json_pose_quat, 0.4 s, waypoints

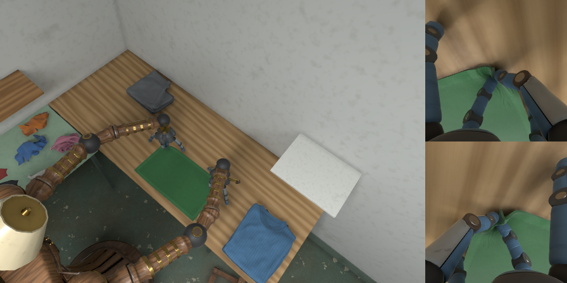R 881 -216 819, -3 1 -100, -92 39 4, 1, tips 0 -7 179, 126 0 173, 0 14 178, -124 0 174. L 873 217 821, -3 -1 -100, 91 42 -3, 0, tips 0 9 180, 116 0 177, 0 -10 180, -115 0 177. Base. Camera 303 -539 2520, 41 28 -87, 65 -76 6
{"right": {"position": [0.881, -0.216, 0.819], "rotation": [0.010, 0.551, -0.834, -0.016], "gripper": 0.001, "thumb": [0.000, -0.007, 0.179], "index": [0.126, 0.000, 0.173], "middle": [0.000, 0.014, 0.178], "ring": [-0.124, 0.000, 0.174]}, "left": {"position": [0.873, 0.217, 0.821], "rotation": [0.010, -0.540, -0.841, 0.013], "gripper": 0.000, "thumb": [0.000, 0.009, 0.180], "index": [0.116, 0.000, 0.177], "middle": [0.000, -0.010, 0.180], "ring": [-0.115, 0.000, 0.177]}, "base": [0.000, 0.000, 0.000]}

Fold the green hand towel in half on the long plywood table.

{"right": {"position": [0.876, -0.217, 0.829], "rotation": [0.006, 0.551, -0.834, -0.007], "gripper": 0.000, "thumb": [0.000, 0.026, 0.155], "index": [0.130, 0.000, 0.170], "middle": [0.000, -0.029, 0.144], "ring": [-0.130, 0.000, 0.170]}, "left": {"position": [0.869, 0.218, 0.831], "rotation": [0.004, -0.540, -0.842, 0.008], "thumb": [0.000, -0.023, 0.155], "index": [0.115, 0.000, 0.177], "middle": [0.000, 0.035, 0.141]}}
